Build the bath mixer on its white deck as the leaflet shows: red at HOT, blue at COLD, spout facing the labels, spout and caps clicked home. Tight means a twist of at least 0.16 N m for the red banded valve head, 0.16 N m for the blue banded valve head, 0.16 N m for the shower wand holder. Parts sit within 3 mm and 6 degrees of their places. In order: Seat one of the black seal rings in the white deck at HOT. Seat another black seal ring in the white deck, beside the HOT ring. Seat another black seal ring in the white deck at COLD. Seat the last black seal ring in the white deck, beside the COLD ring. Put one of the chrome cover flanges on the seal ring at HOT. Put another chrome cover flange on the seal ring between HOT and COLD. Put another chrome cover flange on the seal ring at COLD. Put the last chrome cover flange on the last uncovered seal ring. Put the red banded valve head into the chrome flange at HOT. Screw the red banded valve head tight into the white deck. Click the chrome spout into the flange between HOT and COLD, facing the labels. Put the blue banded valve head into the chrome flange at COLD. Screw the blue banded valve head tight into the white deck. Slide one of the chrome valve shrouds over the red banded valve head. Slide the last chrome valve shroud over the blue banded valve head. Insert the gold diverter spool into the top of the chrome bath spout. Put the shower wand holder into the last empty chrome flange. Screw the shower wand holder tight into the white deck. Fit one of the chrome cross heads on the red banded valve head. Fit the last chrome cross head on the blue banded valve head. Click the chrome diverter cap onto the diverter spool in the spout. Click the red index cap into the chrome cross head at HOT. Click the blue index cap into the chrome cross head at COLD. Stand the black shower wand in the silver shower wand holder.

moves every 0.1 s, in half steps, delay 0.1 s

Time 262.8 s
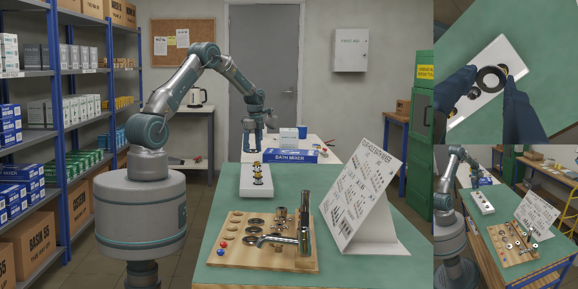C510 R549601792508600504586491551054e487491728

hold
hold
R498496496
R497496494
hold
hold
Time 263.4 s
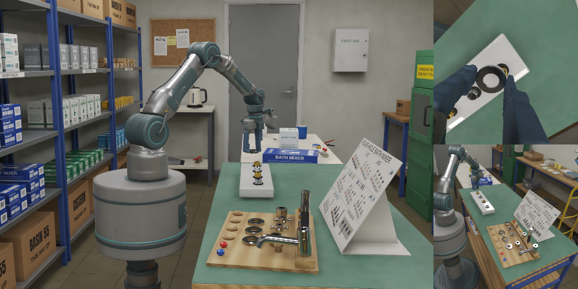C510 R549601791508600505586491551054e487490728

hold
R510518506
R522540513
R525554513
R518548508
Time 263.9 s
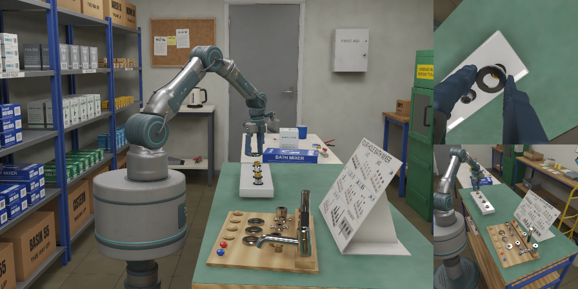C510 R553608793507600504586492551054e491496731

R507532504
R500518500
R497518498
R498522496
R498522496
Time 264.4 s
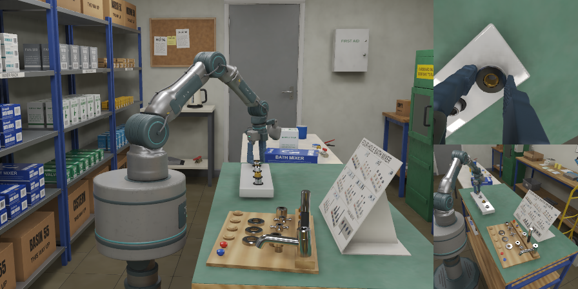C510 R554616794508600504586491551054e494500733

R498514499
R498506499
hold
hold
R498498499500498500510
R498498499500498500507
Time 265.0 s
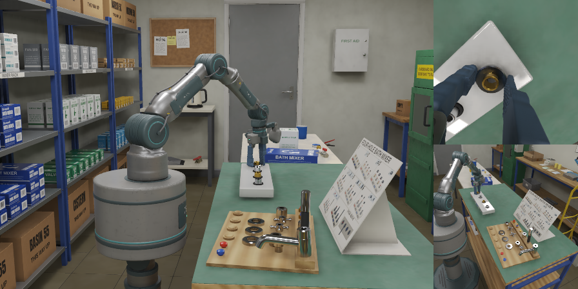C510 R554618794508600504586491551054e494502734

R497500498500500500500
hold
hold
hold
R499478497
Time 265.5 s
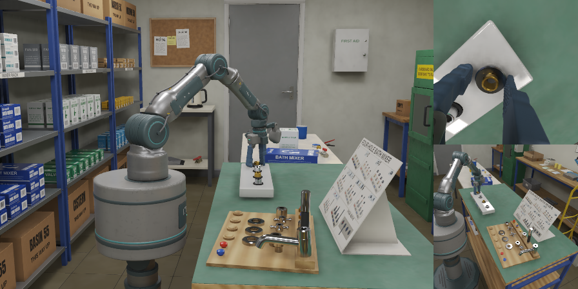C510 R554618794508600504586491551062e494502734

R499458495500500500503
R497442475
R493442449
R491458418
R487478394
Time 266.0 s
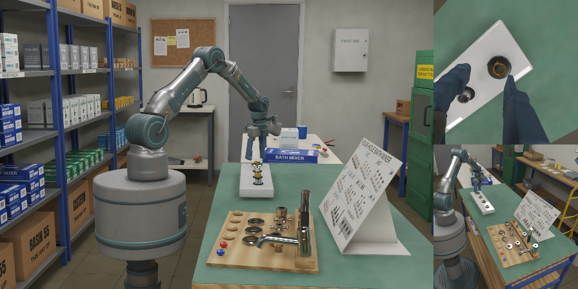C510 R553607785508600505585491551065e491491726

R484490383
R484494383
R484496383
R485498381
R485496381
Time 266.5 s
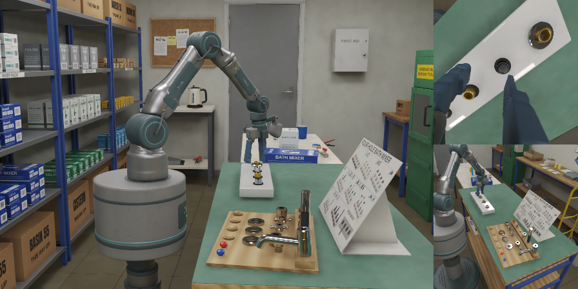C510 R549606754508600505585491551065e487479710

R484496383
R484496383
R484498383
R484498383
R484498383
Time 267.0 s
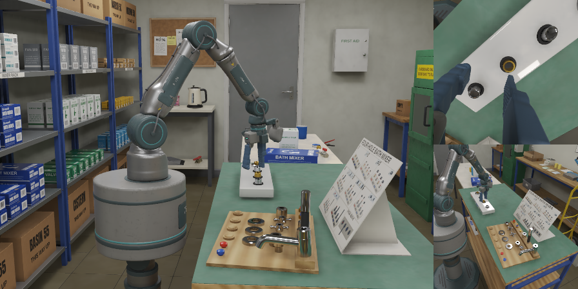C510 R545606724507600505585491551065e483472694

R485496381
R485498381
R485498381
R485498381
R485496381
